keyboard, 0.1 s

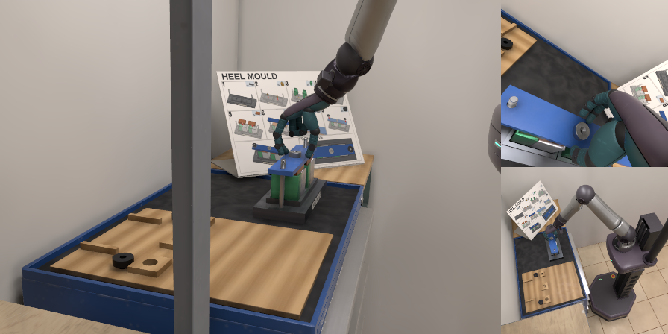R 110 234 1069, 1 100 0, -88 0 47, 46, tips 15 18 124, 24 81 125, 6 77 125, -10 40 63, -22 40 57. Base. Camera 357, 1 25 97, 100 -3 0

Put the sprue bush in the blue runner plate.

> a1 r6 s1 x1 little 0 0 1
